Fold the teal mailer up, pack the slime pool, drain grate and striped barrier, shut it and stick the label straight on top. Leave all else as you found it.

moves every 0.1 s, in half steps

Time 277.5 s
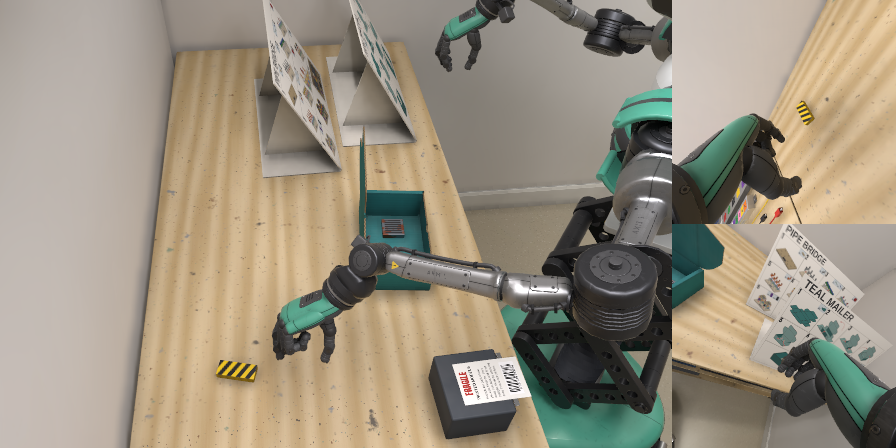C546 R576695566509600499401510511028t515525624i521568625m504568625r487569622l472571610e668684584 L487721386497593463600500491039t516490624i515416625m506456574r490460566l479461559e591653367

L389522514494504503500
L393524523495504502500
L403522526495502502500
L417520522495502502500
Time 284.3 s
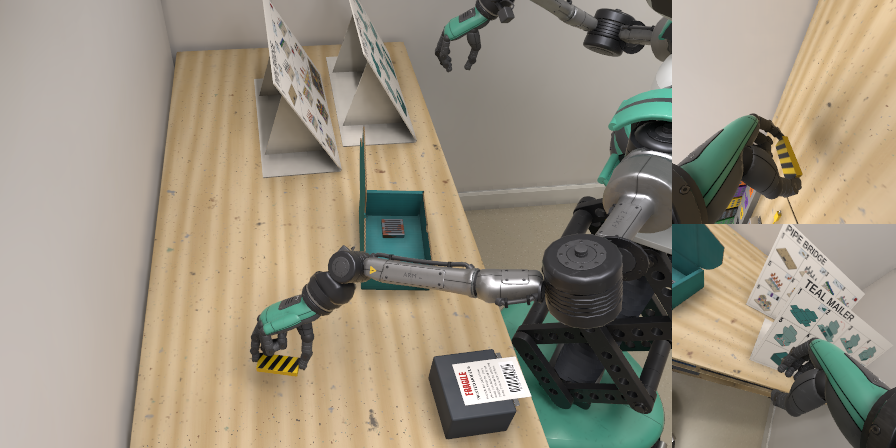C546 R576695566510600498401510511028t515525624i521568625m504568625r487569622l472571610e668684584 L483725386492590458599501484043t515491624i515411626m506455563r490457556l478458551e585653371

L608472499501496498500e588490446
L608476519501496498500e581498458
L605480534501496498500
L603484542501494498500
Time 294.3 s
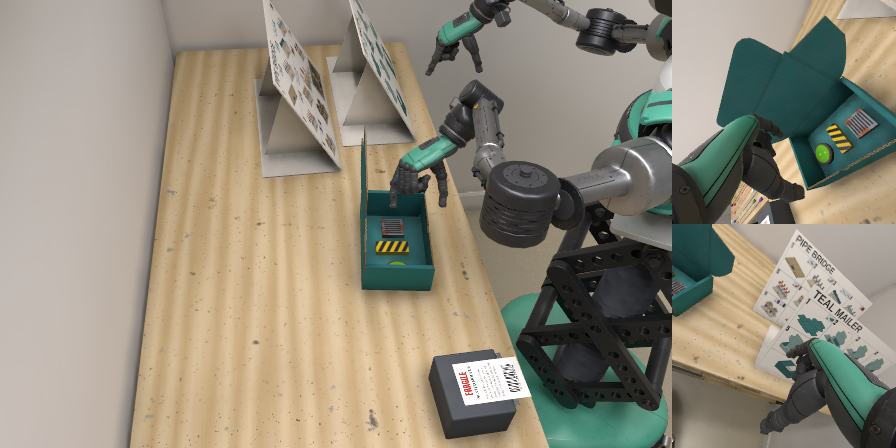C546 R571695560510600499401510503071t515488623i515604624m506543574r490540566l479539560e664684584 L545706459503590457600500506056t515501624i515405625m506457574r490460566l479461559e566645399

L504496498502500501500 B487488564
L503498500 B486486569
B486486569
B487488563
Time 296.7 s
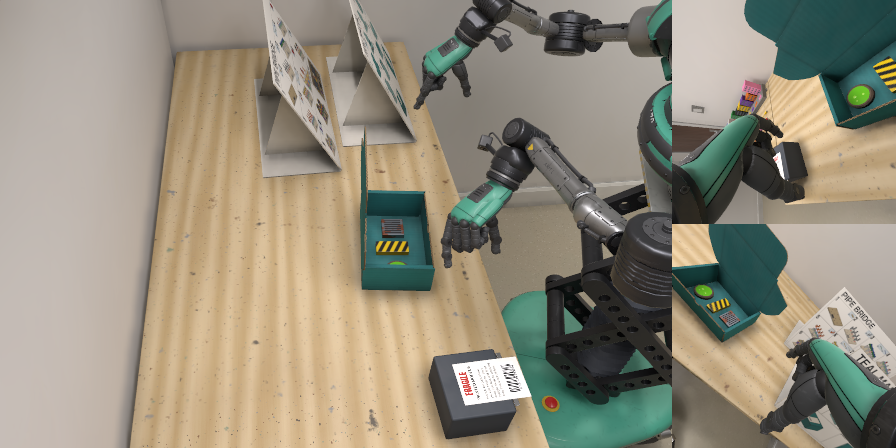C546 R562695532509600502404510475071t515488623i515604624m506543574r490540566l479539560e642684581 L565705428514591460594500534056t515501624i515405625m506457574r490460566l479461559e605645375

E443512
E409519
E382524
E370527
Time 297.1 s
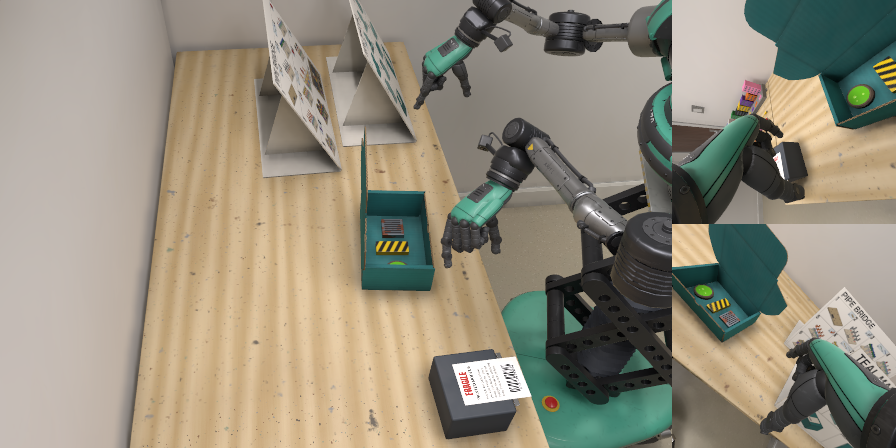C546 R562695532509600502404510475071t515488623i515604624m506543574r490540566l479539560e642684581 L565705428514591460594500534056t515501624i515405625m506457574r490460566l479461559e605645375

E374526
E395522
E429515
hold
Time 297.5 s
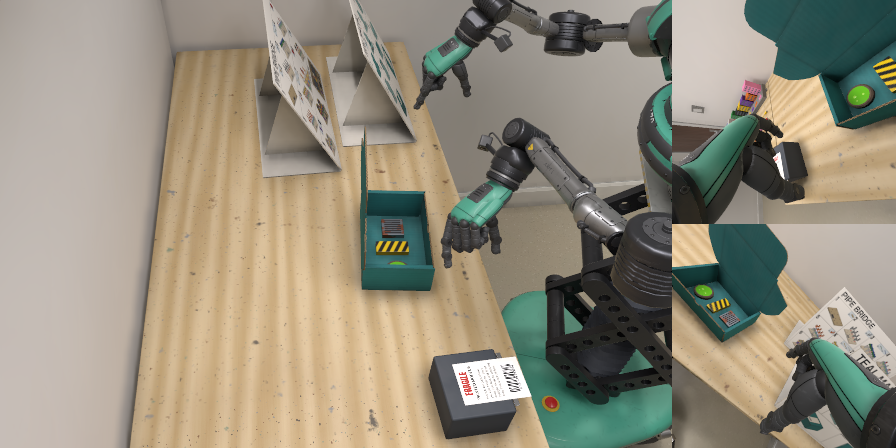C546 R562695532509600502404510475071t515488623i515604624m506543574r490540566l479539560e642684581 L565705428514591460594500534056t515501624i515405625m506457574r490460566l479461559e605645375

hold
hold
hold
hold
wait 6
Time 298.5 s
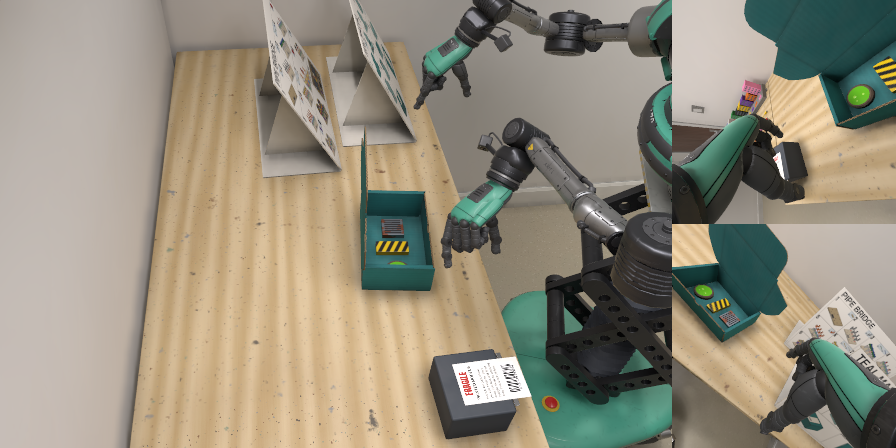C546 R562695532509600502404510475071t515488623i515604624m506543574r490540566l479539560e642684581 L565705428514591460594500534056t515501624i515405625m506457574r490460566l479461559e605645375

R472502489490510502500t500505501i500499500 L479466515506506504500t500499500i500501500
R443504478480518503500t500512502i500493501 L461432531510510508500t500493500i500506500
R427506471474522505500t500517502i500489501 L448414540512512510500t500488500i500512500
R427508471474522505500t500514501i500491500 L448416540512512508500t500489500i500511500
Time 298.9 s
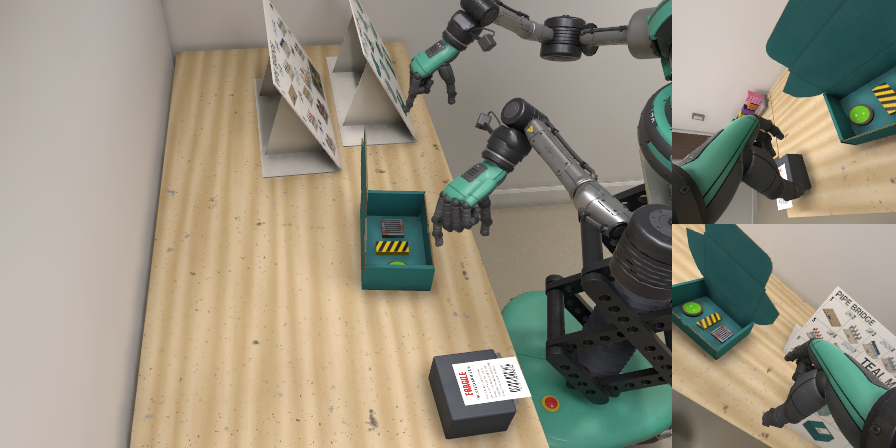C546 R552695528508599489401506484056t515498625i515595627m506543574r490540566l479539560e637685576 L558694433508593465596503528046t515495625i515412626m506457574r490460566l479461559e604642376

R427508471474524505500t500511500 L450416538512514510500t500489500i500511500e495470514
R429506471474524507500t500510500i500493499 L450418538512514510500t500490500i500512500e495468514
R429506469474524507500t500511499i500491499 L448420540514512511500t500490500i500512500
R429506469474524507500t500510500i500490500 L442426544514514511500t500491500i500506500
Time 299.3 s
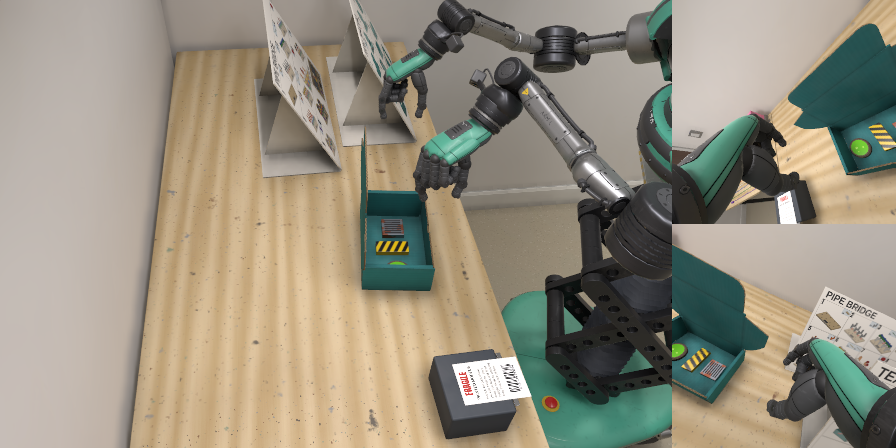C546 R537697521502595470400502500036t515513625i515585625m506543574r490540566l479539560e631687567 L547677442498596473598507520026t515482625i515427626m506457574r490460566l479461559e602636380

R429508469474524507500t500509500i500489500 L434446549516516513500t500500499i500504499
R429508471474524505500t500508500i500488500 L428468555519518517500t501488497i502515496m500500498r500500498l500500499
R435506475476522505500t500502499i500495499r500500499l500500499 L424494557521520517500t500497500i500502500m500500501r500500501l501500500e483508521
R447504478480518505500t501514497i501485497m500500497r500500497l501500498 L424510557519520517500t501492499i501506499m500500499r499500500e483510521
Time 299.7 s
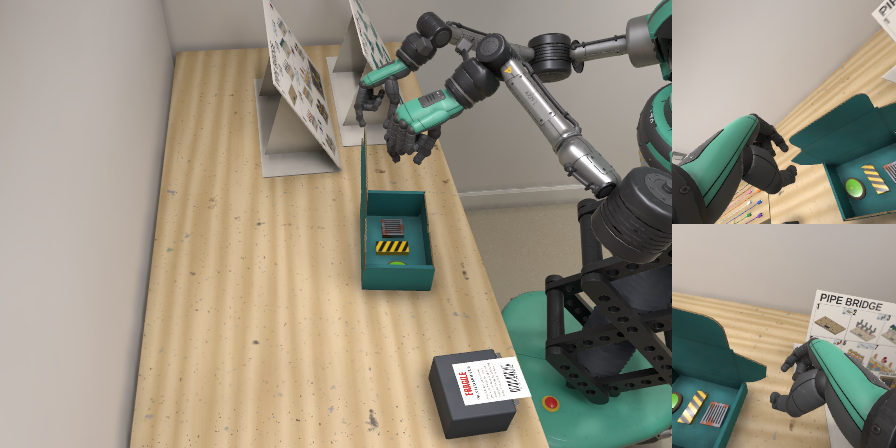C546 R523699514493588453401501515020t515522624i515572625m506543574r490540566l478539560e626687558 L532670454487598486599515509011t515473623i516437624m506457573r490460565l479461559e599635385

R463502483486514505500t500502500i499497500m500501500r499500500l501500500 L430518553517518517500t502483496i502515496m500500497r500499498l500500498e481514523
R476504489490508504500t501506499i501493499m501500500r499500500l500501500 L442522546515516515500t500502501i499496501m500500501r500500501l500500501e487518518
R488500496t501517495i502483495m500500498r500500498l500501498 L459516532512512510500m500500502r500500501l500500501
R494498500498502502500t500497501i500503501m500500501r500500501l500500501 L473510519508508506500
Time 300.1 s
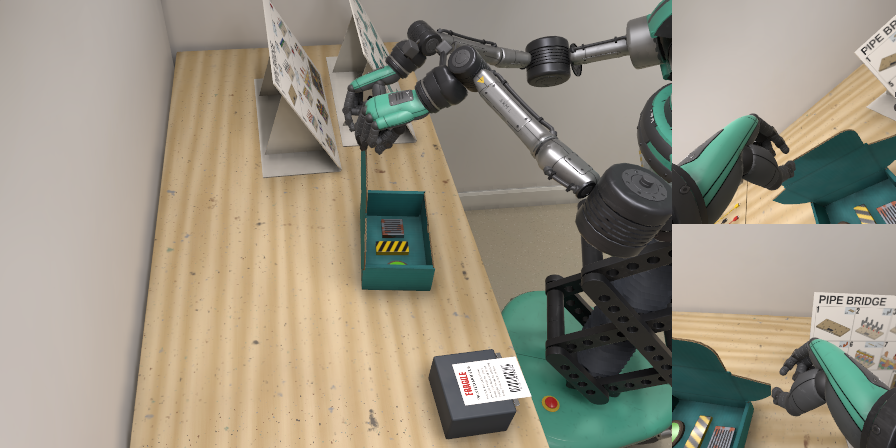C546 R517699512489584447402500521005t516532622i516561623m507543573r490540565l479540559e624686555 L519673464477597498597523500010t516471624i516436625m506457574r490460566l479461559e596638389

Rl500500501 L488504510
Rr500500502 Lt500502500
hold
Ri499501500 L500502500
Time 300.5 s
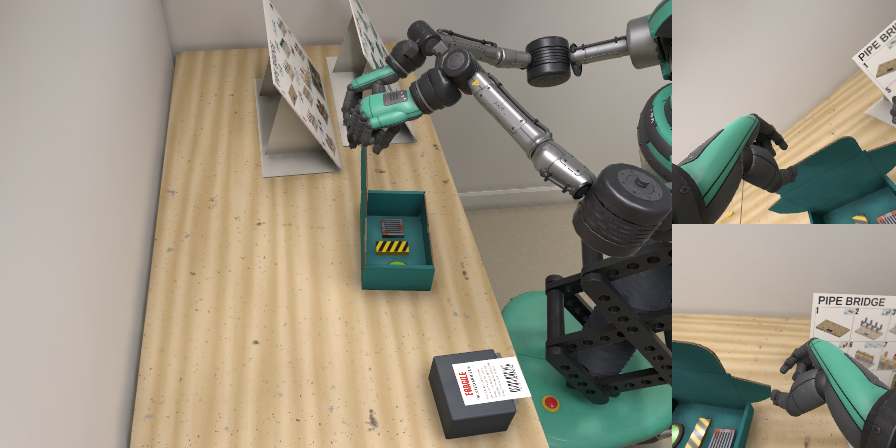C546 R517699512488584447402500522016t515525624i516569626m506544574r490540566l478539560e624686554 L517673465476597500597524498016t515475624i515431625m506457574r490460566l479461560e595638389

hold
L500500500
L502502500t500497500i500503500
L502518498502502500500t500495500i500505500
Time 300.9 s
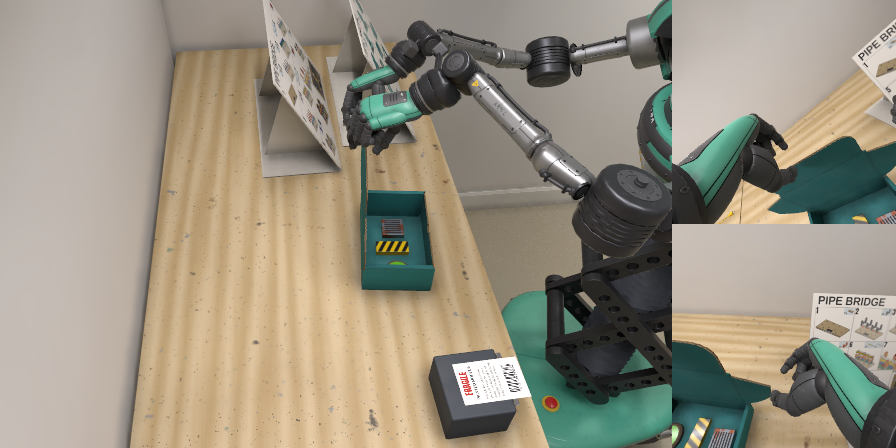C546 R517699512488584447402500522017t515524624i515569625m506544574r490540566l478539560e624686554 L517674465475597500597525498015t515474624i515433626m506457574r490460566l479461560e595639389

L502540498t500495500i500505500
L502550498t500495500i500506500
L502548500t500496500i501506500
L502530500t500496500i501506500
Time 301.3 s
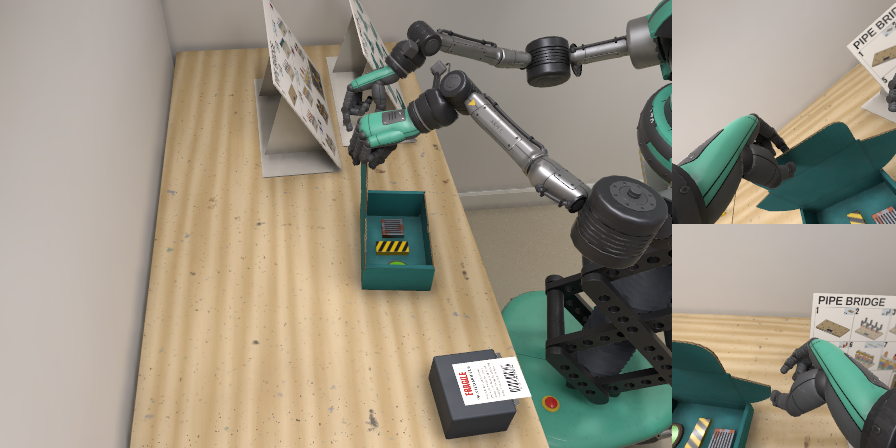C546 R517699512488584447402500522017t515524624i515569625m506544574r490540566l478539560e624686554 L518684465476597501597524498005t515468624i516440626m506457574r490460566l479461560e595642388

Lt500496500i501506500
Lt499496500i500506500
Lt499496500i500506500
Lt500496500i501505499
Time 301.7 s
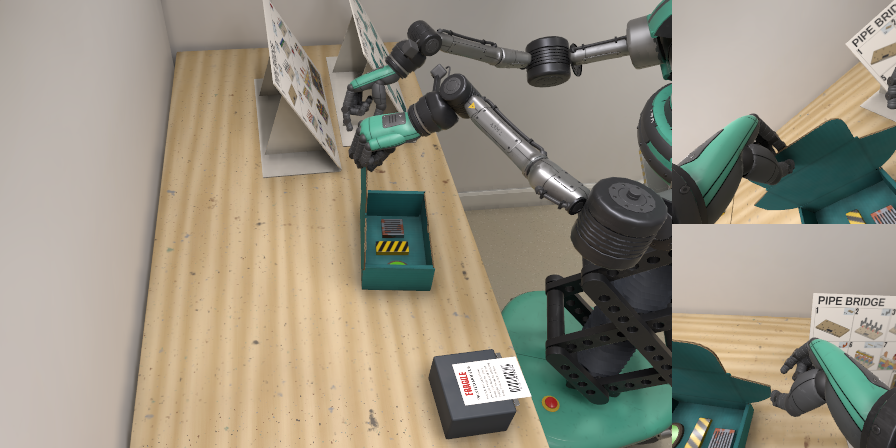C546 R517699512488584447402500522017t515524624i515569625m506544574r490540566l478539560e624686554 L518684465476597501597524498000t515464624i516446626m506457574r490460566l479461560e595643388

L502500500500500502500t500495500
L508500500500500510500t500498499i500504499
L518502499499500520500t501493497i501508497m500500498r500500499l500500499
L528504499501500530500t501488496i502515495m500500497r500500497l500500497e513508476
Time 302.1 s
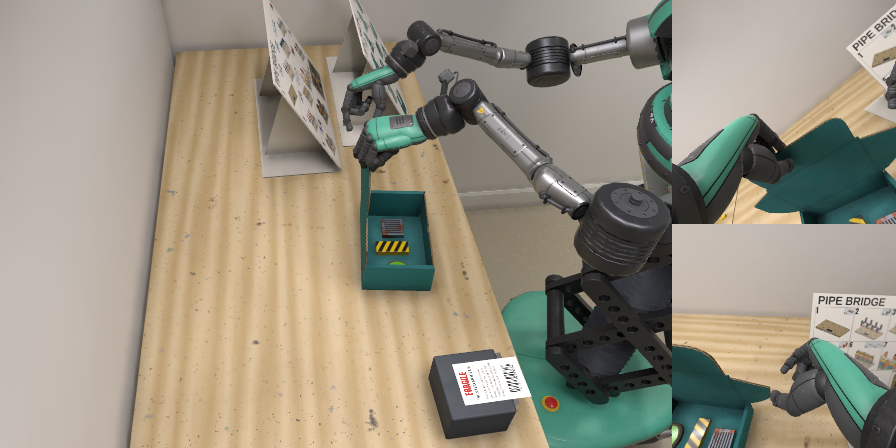C546 R517699512488584447402500522017t515524624i515569625m506544574r490540566l478539560e624686554 L520684465466594501594534498000t515463624i517449625m506457573r490460565l479461559e596644386

L534508499501500534500t502485495i503515494m500500497l501500497e513514476
L534514499501500538500m500500497r500500497e511518480
L532520501500500540500m500500497r500500497l501499498
L530526503500502540500m500500497l501500498
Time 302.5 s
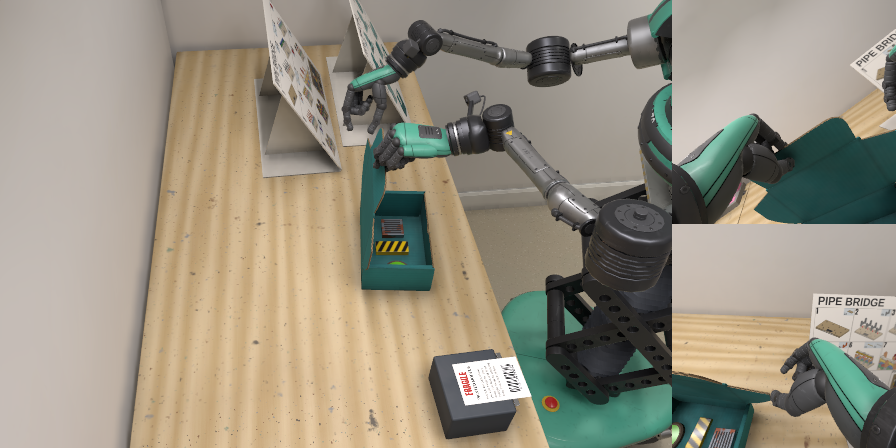C546 R517699512488584447402500522017t515524624i515569625m506544574r490540566l478539560e624686554 L526685464442581501581559499000t516462624i520449626m506457569r490460562l479460556e599647382

L526534503500502540500m500500497r500500497l500500498
L522540501500500540500t501488496m500500497l500500498
L516542501501500536500m500500497r500499497l500500498
L508534502499500522500
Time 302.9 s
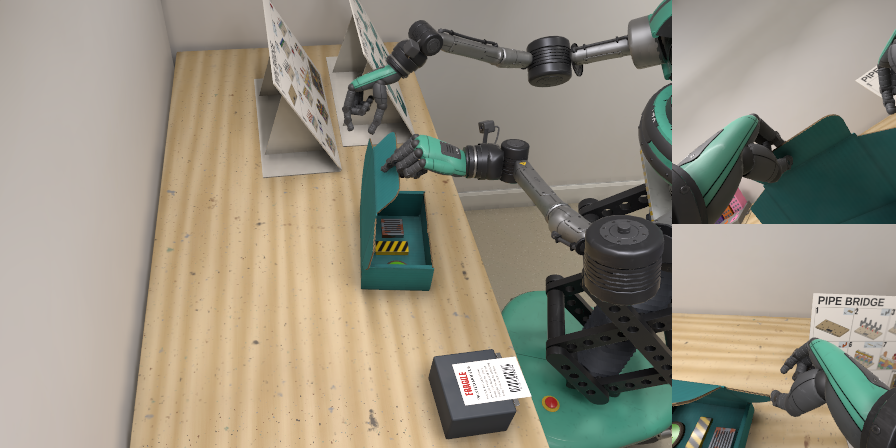C546 R517699512488584447402500522017t515524624i515569625m506544574r490540566l478539560e625686554 L530689465422562502562578499000t515458623i520446627m506456565r490460559l479460553e599654382

Lt502493498i499518493m500499497r500499498l500499498
hold
R498500500 L494516500
Lt503492497m500499499r500499499l500499499e498498502
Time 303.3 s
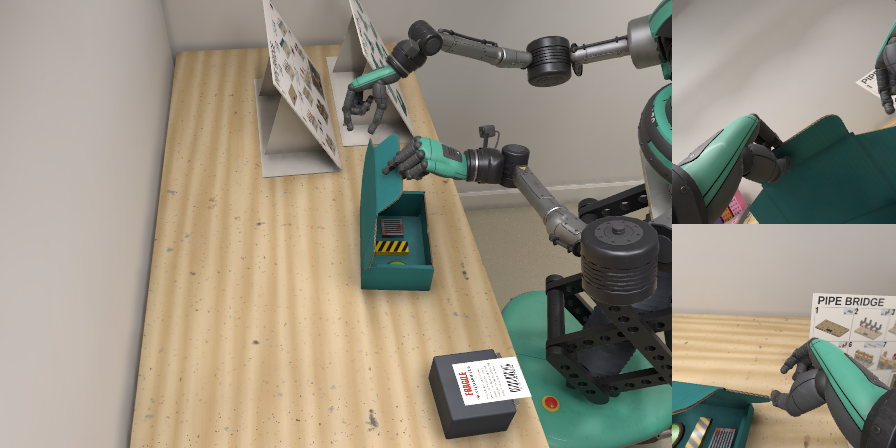C546 R517699512488584447402500522017t515524624i515569625m506544574r490540566l478539560e625686554 L530690465421561502561579499000t514459623i516446626m506455563r490459557l478459552e598656383

hold
L494514498498500498500
L496516498t502494498i502513495r500499499
L504526498498500502500t501498500i501505499r499500500
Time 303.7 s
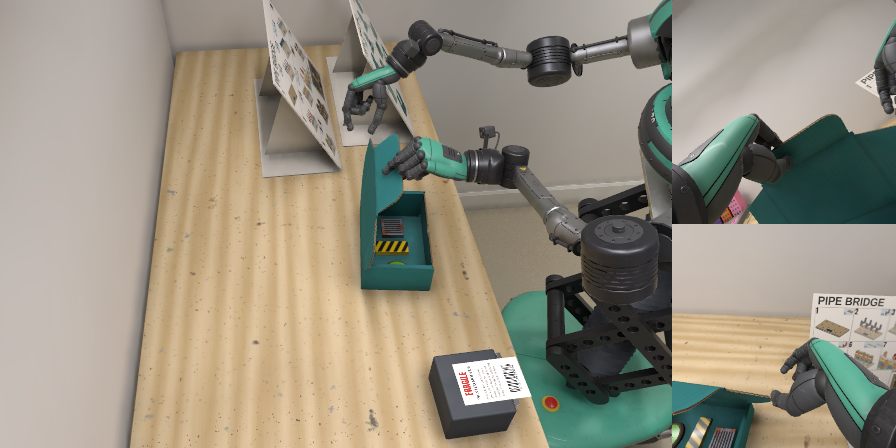C546 R517699512488584447402500522017t515524624i515569625m506544574r490540566l478539560e625686554 L530690465420560502560580499000t515459623i516446626m506455562r490458556l478458551e598655383

L512538498498500506500t500501500i500499500r500501500
L512548498500500506500t500502500
L504552498500500506500t500504500i500502499
L498552498498500506500t500504500i501505498e493522516
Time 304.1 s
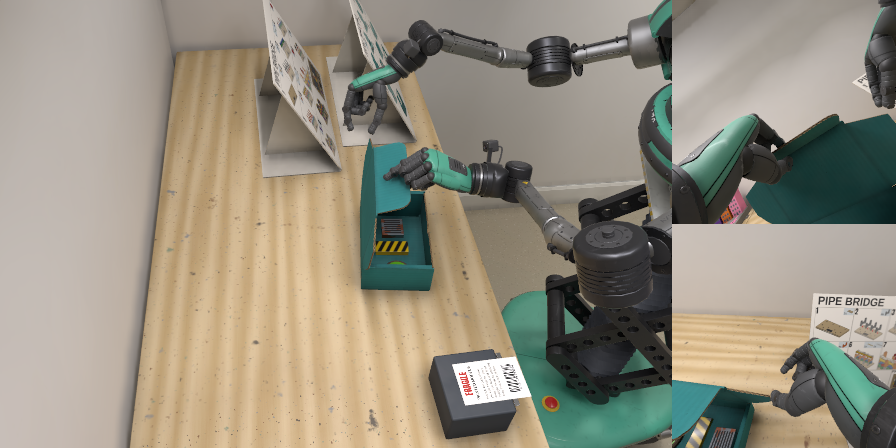C546 R517699512488584447402500522017t515524624i515569625m506544574r490540566l478539560e625686554 L533696465416555503555584499001t515461623i515434628m506455562r490459556l478458551e598659384

L496552498498500506500t500507501i501503498m500500502r500500502l500501501e491518518
L492550498t500512501i500499496m500502507l501502503e493518518
L490546498t500514501i500498495m500501505r500501506l501502506e495516514
L490532498i501503495m500501507r500501504l500500504
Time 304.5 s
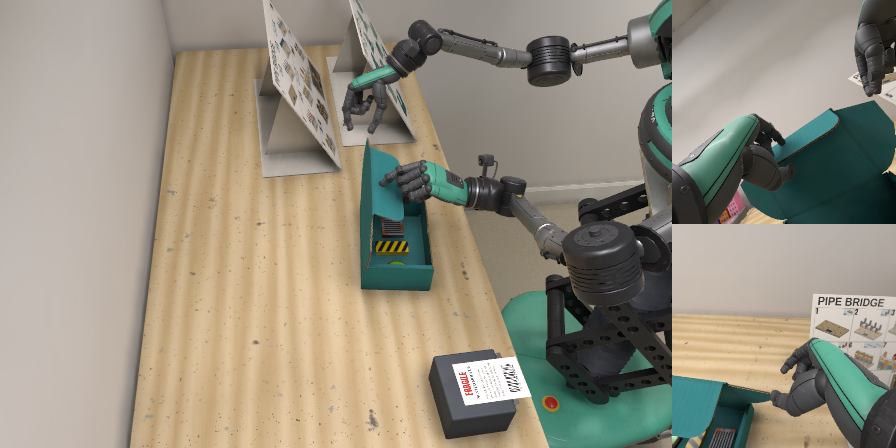C546 R517699512488584447402500522017t515524624i515569625m506544574r490540566l478539560e625686554 L532703465414552503552586499021t515474624i514420625m506456568r491460561l479461555e596662387

Lt500505500i501509496m500500506l500500502
Lt500501500i502515498r500500502l500500502
Li502517498m500500503
L496514496498498496500i502520499r500500502
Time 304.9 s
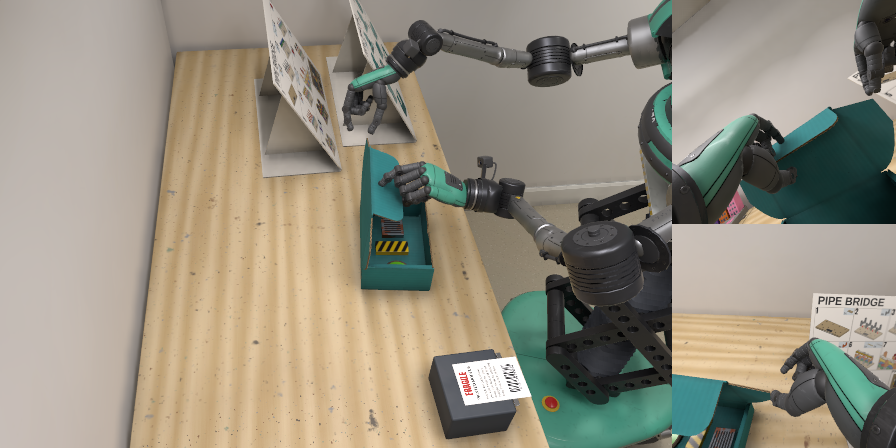C546 R517699512488584447402500522017t515524624i515569625m506544574r490540566l478539560e625686554 L532703465414551503551586499023t515476624i514420624m506456574r491460563l478460558e596663387

Li503522498r500500502l500500502
Li503523498
Li503524497r500500502
Li503524497
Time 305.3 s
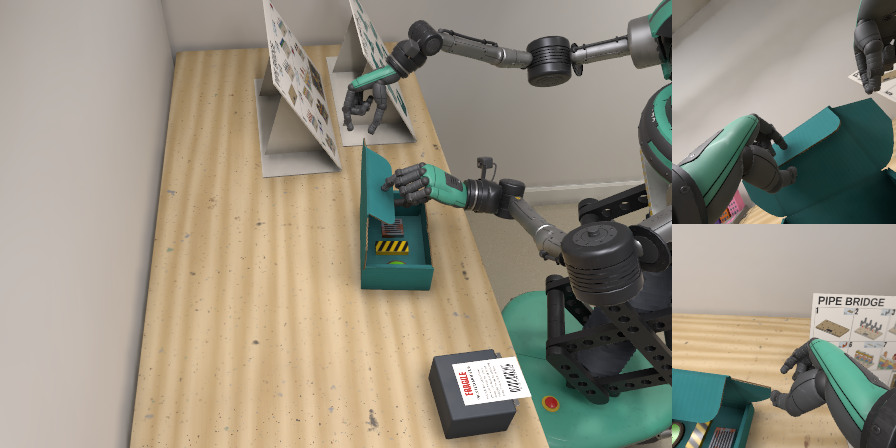C546 R517699512488584447402500522017t515524624i515569625m506544574r490540566l478539560e625686554 L532704465414552502552586499015t515476624i516436624m507456574r491460565l478461559e596663387

Li502516497
L498506500i501507498
Li500502500
Li499498501
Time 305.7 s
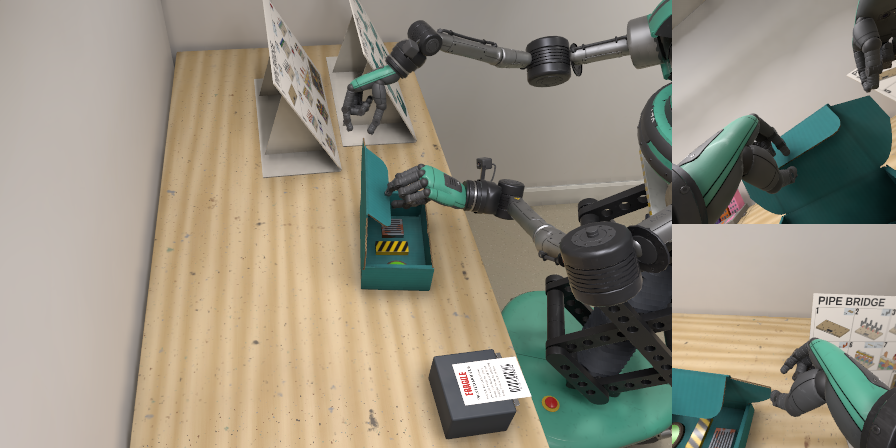C546 R517699512488584447402500522017t515524624i515569625m506544574r490540566l478539560e625686554 L532705465415553502553585499011t515476624i517444623m507456574r491460566l478460559e596663387

Li499495502
L496504500500500500500i499493501
L498502498i499493501
Li499494501
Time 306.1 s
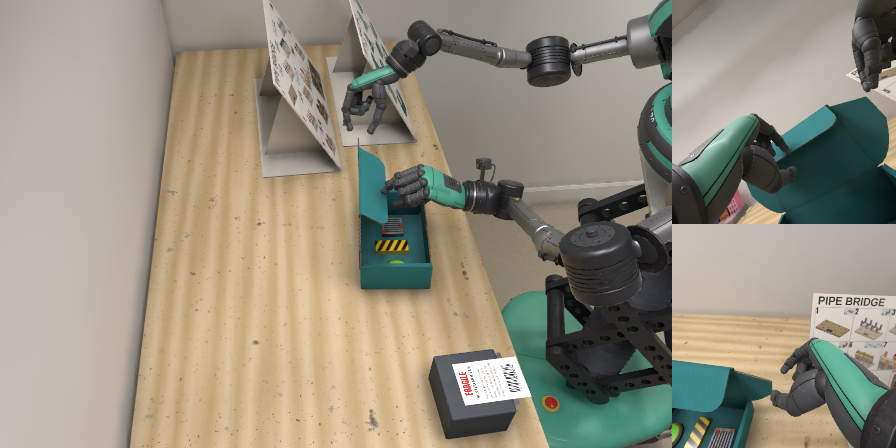C546 R517699512488584447402500522017t515524624i515569625m506544574r490540566l478539560e625686554 L531705465415552502552585499016t515476624i515434625m507456574r491460566l478460559e596663388

Li499496501
Li500497500
L498502500
hold
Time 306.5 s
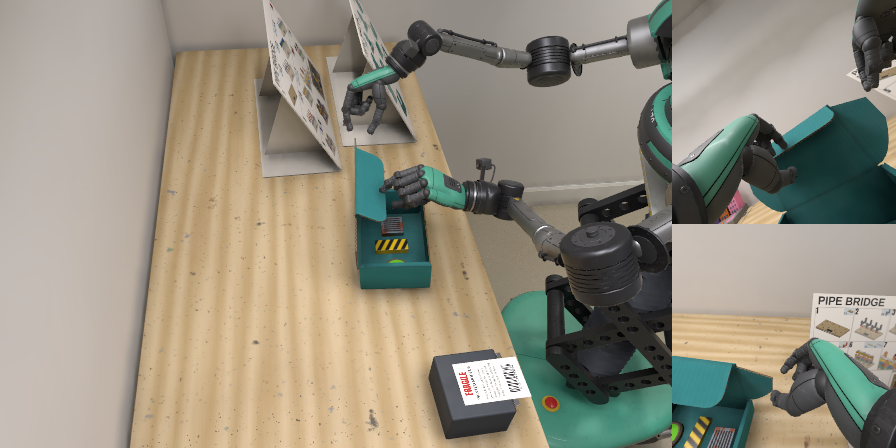C546 R517699512488584447402500522017t515524624i515569625m506544574r490540566l478539560e625686554 L531705465415552502552585499019t515476624i515429625m507456574r491460566l478460559e596663387

Li500501500
hold
Li500502500e512526488
Le525550479
Li500503500e531560477
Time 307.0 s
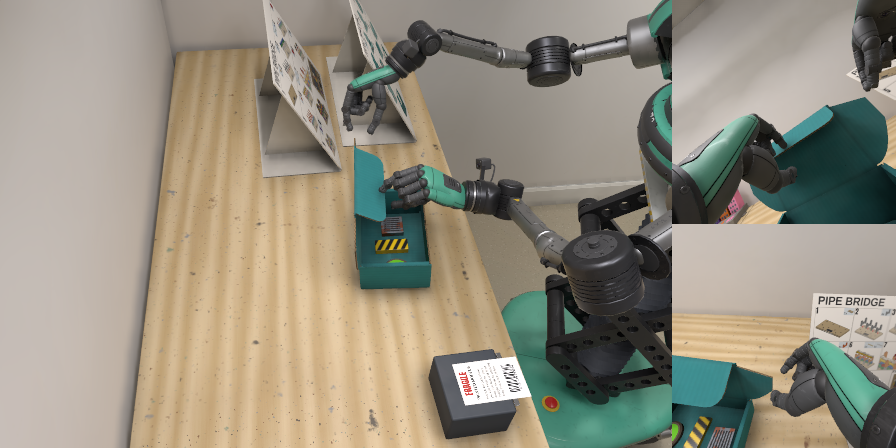C546 R517699512488584447402500522017t515524624i515569625m506544574r490540566l478539560e625686554 L531705465415553502553585499019t515476624i515429625m507456574r491460566l478460559e599668385

L500500500e531558483
Li500504500e533558485
Le534556489
Le536556493
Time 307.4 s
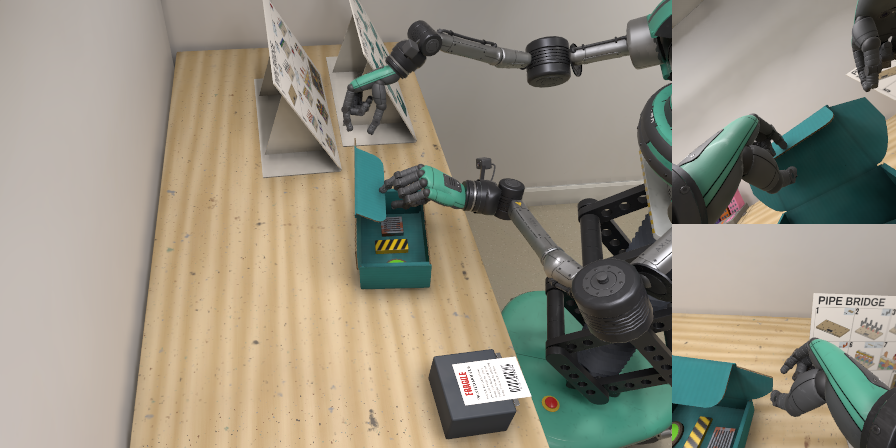C546 R517699512488584447402500522017t515524624i515569625m506544574r490540566l478539560e624686554 L531705465415553502553585499018t515476624i515430626m507456574r491460566l478460559e605680382

Le538556495
Li500503499e540558500
Le542558504
Le544558508
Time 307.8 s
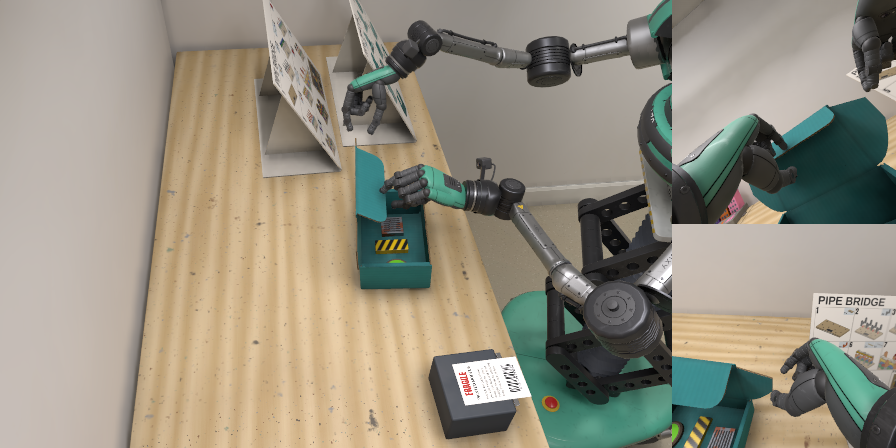C546 R517699512488584447402500522017t515524624i515569625m506544574r490540566l478539560e624686554 L531705465415553502553585499018t515476624i515431625m507456574r491460566l478460559e613691382

Le547558514
L500502502e551560518
Li501502500e553560524
Le557560530
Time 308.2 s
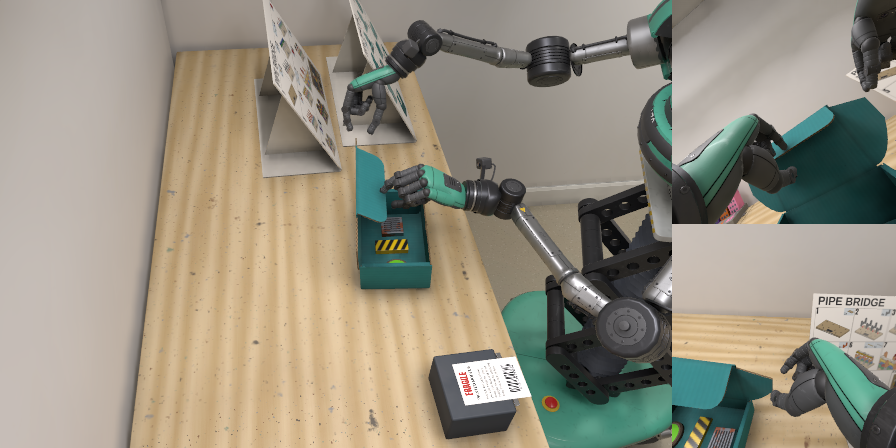C546 R517699512488584447402500522017t515524624i515569625m506544574r490540566l478539560e624686554 L531705465415553502553585499018t515476624i515431625m507456574r491460566l478460559e623703386

Le561560538
Le562558546
Le549542538
hold
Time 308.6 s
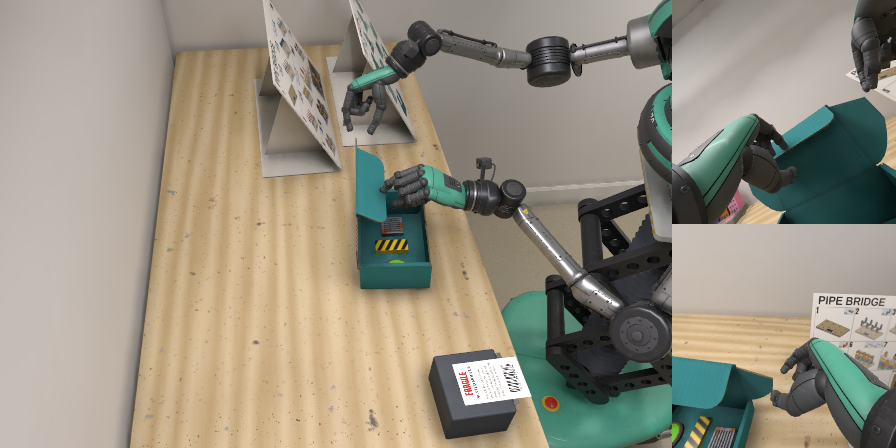C546 R517699512488584447402500522017t515524624i515569625m506544574r490540566l478539560e624686554 L531705465415553502553585499018t515476624i515431626m507456574r491460566l478460559e634714393

hold
hold
R502500500 L512466498498498490500i500501499
R504500502500502500500 L526430497499498482500
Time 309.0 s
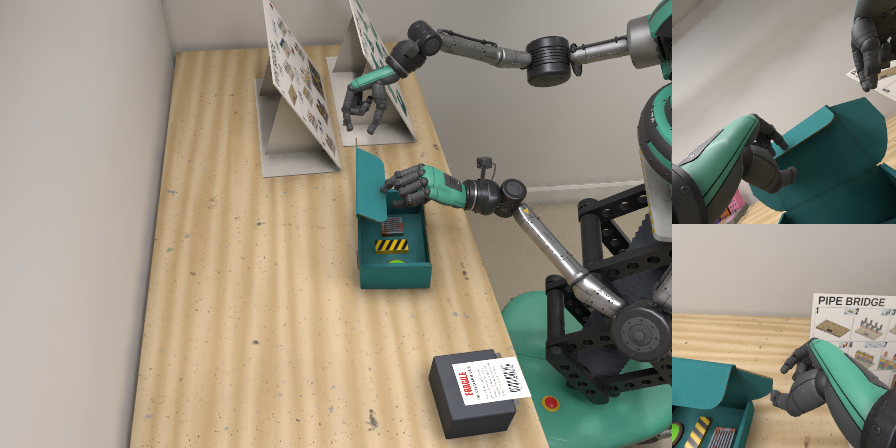C546 R517699512488584447402500522017t515524624i515569625m506544574r490540566l478539560e625686554 L532703465416555502555584499017t515476624i516432625m507456574r491460566l478460559e635714394

R506498502 L540406496499498476500
R504498502 L546408492501500470500e466488507
L537424473509502468500i499499501e468484497
L520442451517502469500
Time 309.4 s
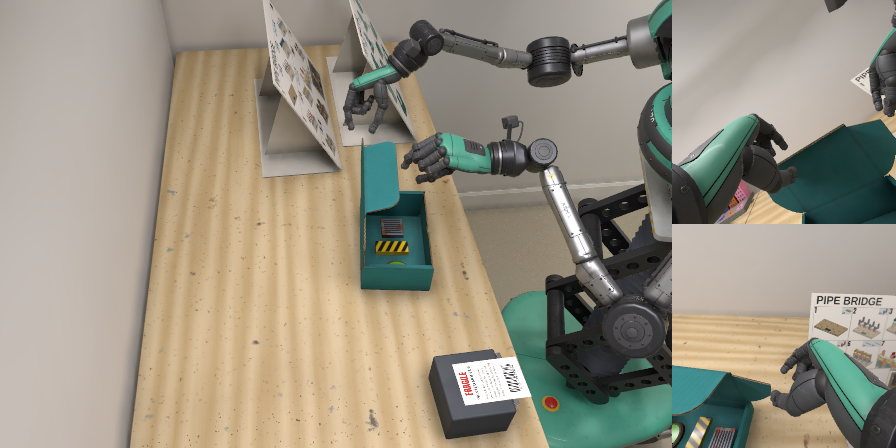C546 R517699512487584447403500523017t515524624i515569625m506544574r490540566l478539560e625687555 L541686462429570503570571501017t515476624i515432625m507456574r491460566l478460559e629712394

L507456434521502469500
L503460428523502469500
R502500500 L499468430525500469500
R502500500 L495476434525500469500
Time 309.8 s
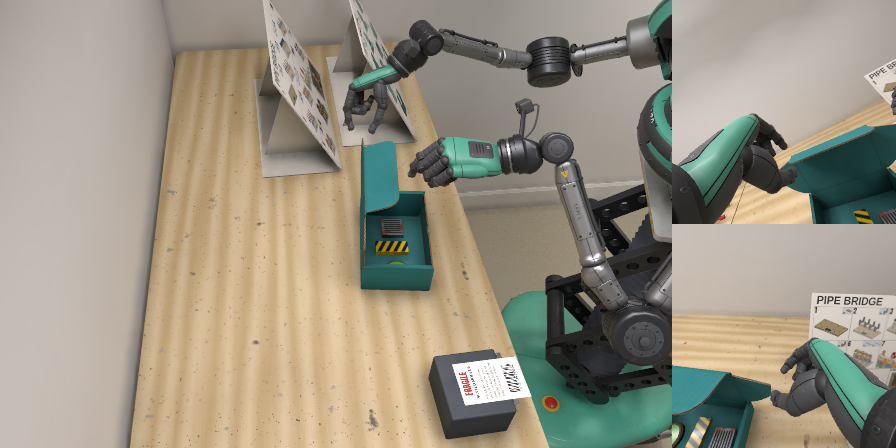C546 R517699512487584447403500523017t515524624i515569625m506544574r490540566l478539560e625687555 L543678448446582517584553510018t515476624i515431626m507456574r491460566l478460559e627709390

L480492437525502469500
L468508437525502471500
L450534438525500471500
L436554441523500471500
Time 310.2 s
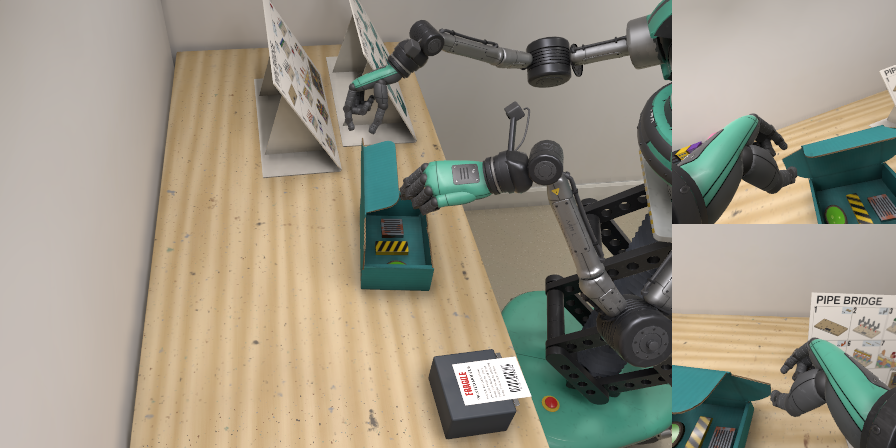C546 R518699512487584447403500523017t515524624i515569625m506544574r490540566l478539560e625687555 L537680436464587533593532517018t515476624i515431626m507456574r491460566l478460559e626707389

L426566447523502471500
L426570451523502471500
L434564455521500475500
L443554462517500481500
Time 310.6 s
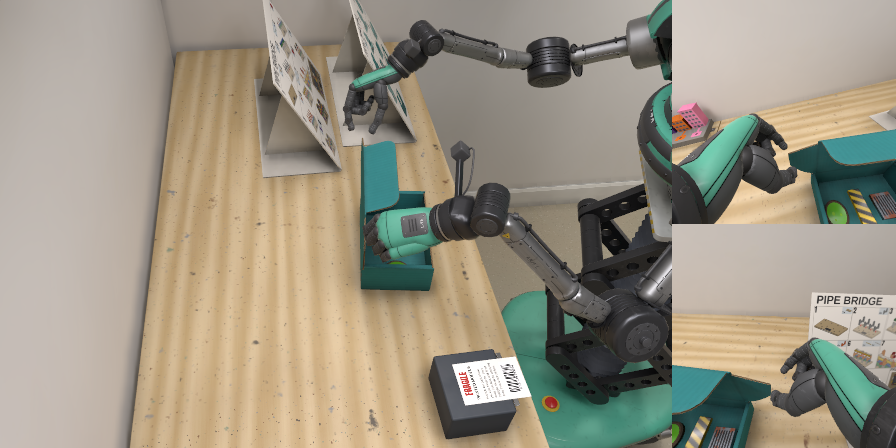C546 R517699512487584447403500523017t515524624i515569625m506544574r490540566l478539560e625687555 L523694426484586548598509518018t515476624i515431626m507456574r491460566l478460559e622706391

L459538472511500486500
L475526483506498490500
L488512492
L496504498
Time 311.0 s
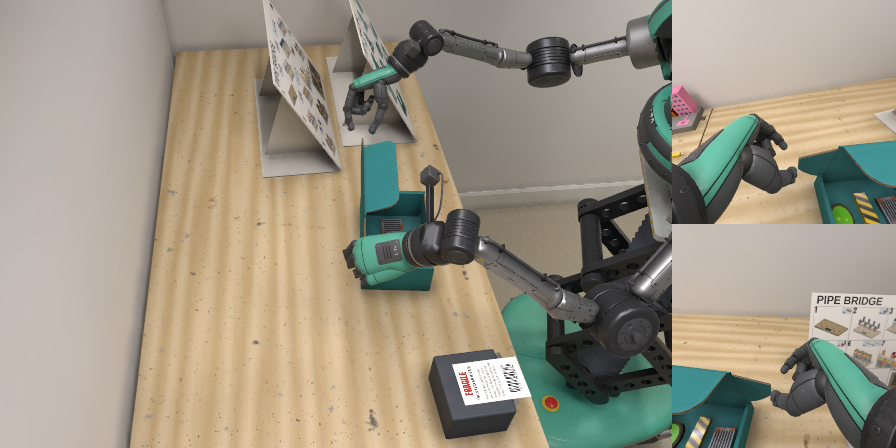C546 R517699512487584447403500523017t515524624i515569625m506544574r490540566l478539560e625687555 L517700422490584554598500519018t515476624i515431626m507456574r491460566l478460559e618704392

L500500500500500500500
L500500500
hold
hold
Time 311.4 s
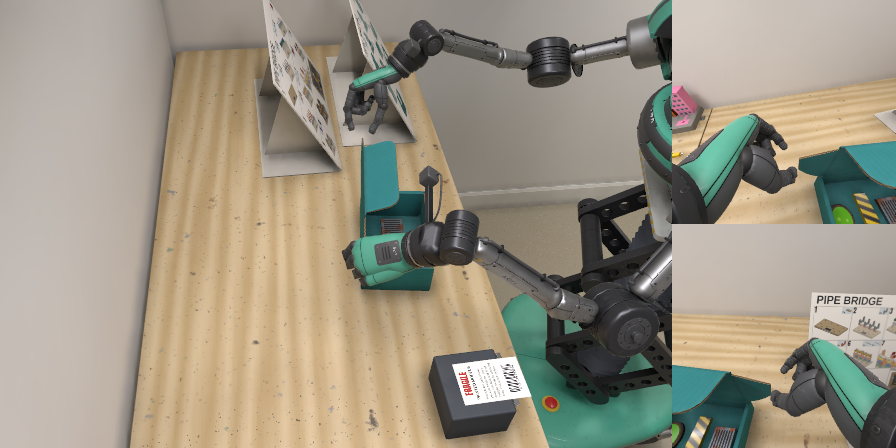C546 R518699512487584447403500523017t515524624i515569625m506544574r490540566l478539560e625687555 L517700422490584554598500519018t515476624i515431626m507456574r491460566l478460559e618704392

R501512480t500503500i500497500 L501512522t500498500i500504500
R504524458502502498500t500506500i500495500 L502524542t500496500i500506500
R502532446i500494500 L502532554i500506500
R500528450500500500500t500505500i500494500 L502528548t500496501i501506500
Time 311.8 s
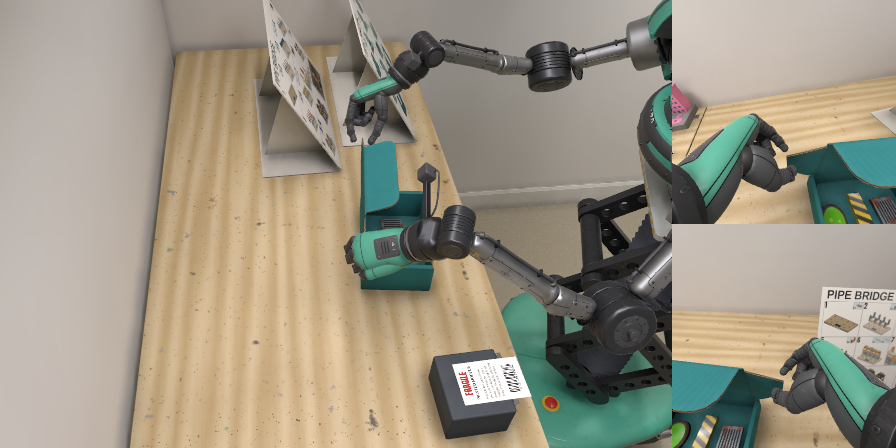C546 R518703505488584448403501524010t515529624i515565626m506544574r490540566l478539560e625689552 L517704429490584554598500519012t515473624i515436626m507456574r491460566l478460559e619706395

R499518468t500504500i501494500 L501518532t500497501i501506500
Rt500504500i501494500 L502506512500500502500t500496500i501506500
Rt500504500i501494500 Lt500494500i500506500
Rt500505500i501494500 Lt500493500i500506500
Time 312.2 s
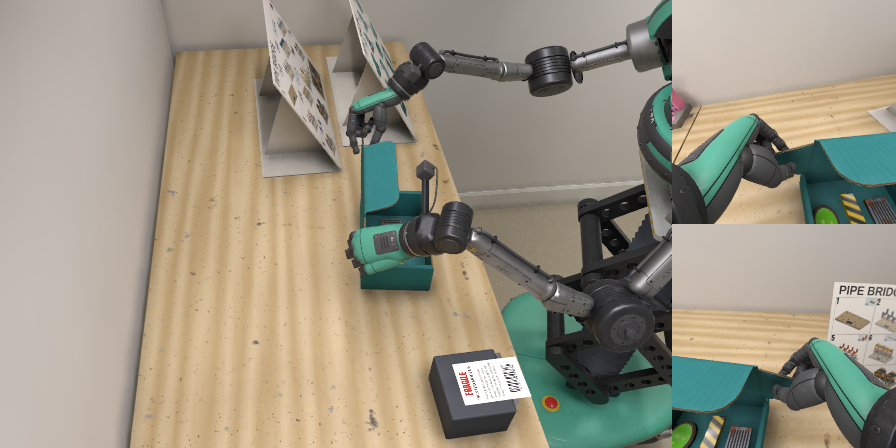C546 R518705501488584447403501523002t515534625i516558626m506544574r490540566l478539560e625689549 L517706433489584553598500519004t515468625i516443626m507456574r491460566l478460559e620707397

Rt500505500i501494500 Lt500494500i501506500
R502500500500502500500t500505500i501494500 L502500500500498500500t500494499i501505499
R510500498494514502500i500496499 L510500500506486500500t500494499
R520502497488528506500t500505498i500494498m500500499r500500499l501500499e523524521 L520502503512472502500t500498499i500503499
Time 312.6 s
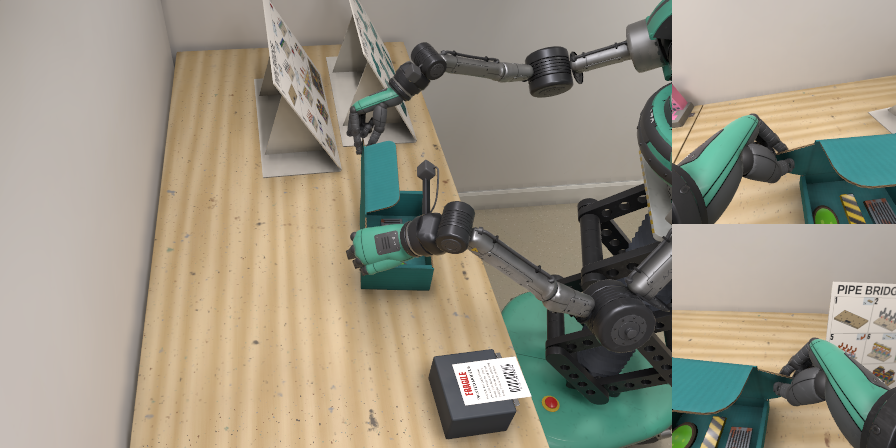C546 R518705501485583447404501527000t515538625i517553626m506544574r490540566l478539560e626691550 L517706433487583554597500523000t515463625i517448626m507456574r491460566l478460559e621708397

R526502495486534507500t501510496i501489496m500500497r500500497l501500497e529524529 L526502505516466505500t501492498i501507498m500500499r499500499l501500499
R526502493484534507500t502514494i503485494e525520525 L526502507516466507500t502487495i502512495m500500497r500500497l501500497
R522502489484534507500m500500497r500500497l501500497e521520515 L524502511516466507500t503484494i503514494r500500497
R523502485484534507500t504513496i502485494m500500497r500500497l501500498e520526501 L523502515516466509500i503515494m500500497r500500497
